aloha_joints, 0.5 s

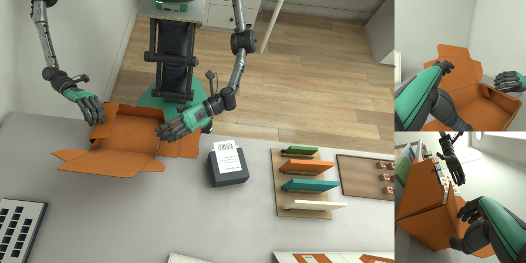R joints 51 60 -71 85 7 31 22, 583 -192 933, 73 39 -56, 3 80 60, 43, tips 15 18 124, 21 76 125, 4 76 125, -12 77 122, -28 79 109. L joints 29 22 -17 83 96 -49 -19, 575 63 985, 1 -86 -51, -85 26 -45, 96, tips 14 36 107, 21 -129 108, 4 -127 111, -13 -128 107, -30 -120 90. Torso joints 299. Base. Camera 964 166 1689, -45 1 -89, -9 99 6
[0.507, 0.391, -0.293, 1.454, 1.681, -0.856, -0.340, 1.00, 0.014, 0.036, 0.107, 0.021, -0.129, 0.108, 0.004, -0.127, 0.111, -0.013, -0.128, 0.107, -0.030, -0.120, 0.090, 0.890, 1.053, -1.239, 1.489, 0.118, 0.543, 0.390, 0.45, 0.015, 0.018, 0.124, 0.021, 0.076, 0.125, 0.004, 0.076, 0.125, -0.012, 0.077, 0.122, -0.028, 0.079, 0.109, 0.299, 0.000, 0.000, 0.000]

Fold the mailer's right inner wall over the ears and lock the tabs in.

[0.529, 0.334, -0.295, 1.314, 1.714, -0.887, -0.468, 1.00, 0.015, 0.024, 0.117, 0.021, -0.117, 0.118, 0.004, -0.117, 0.119, -0.013, -0.118, 0.115, -0.028, -0.110, 0.098, 0.888, 1.050, -1.244, 1.482, 0.114, 0.541, 0.389, 0.41, 0.015, 0.018, 0.124, 0.022, 0.068, 0.124, 0.004, 0.076, 0.126, -0.013, 0.077, 0.122, -0.028, 0.080, 0.109, 0.299, 0.000, 0.000, 0.000]
